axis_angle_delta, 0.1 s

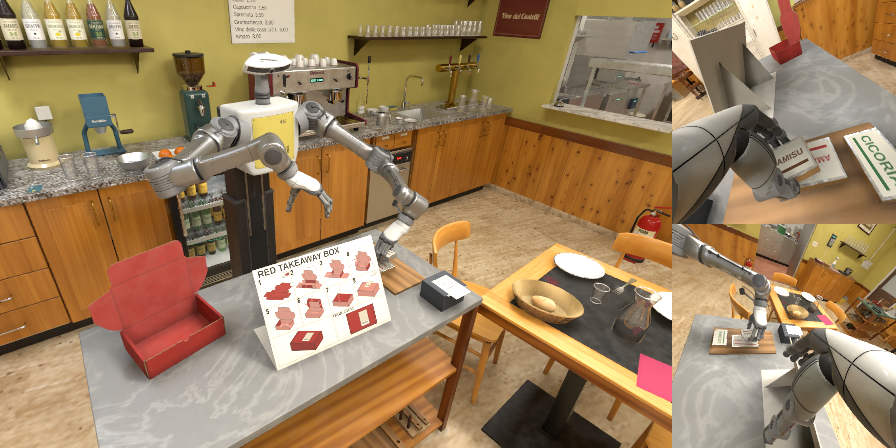R 600 -241 1163, -16 9 -98, 70 71 -5, 104, tips 9 -10 133, 25 112 135, 7 113 135, -11 113 131. L 679 91 884, -20 -1 -98, -3 100 0, 52, tips 12 -13 134, 25 -80 136, 6 -81 135, -11 -81 131. Base. Camera 1423 -982 1723, -60 64 -49, 72 70 3

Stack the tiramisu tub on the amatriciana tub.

right position: 0.0 0.0 0.0; thumb: 0.0 0.0 0.0; index: 0.0 0.0 0.0; middle: 0.0 0.0 0.0; ring: 0.0 0.0 0.0
left position: -1.3 -0.4 -0.5; rotation: 0.01 0.01 -1.00 8.5; gripper: 3.7; thumb: -0.1 -1.4 -0.2; index: -0.1 0.9 -0.1; middle: 0.0 0.4 0.0; ring: 0.0 0.1 0.0
base: 0.0 0.0 0.0
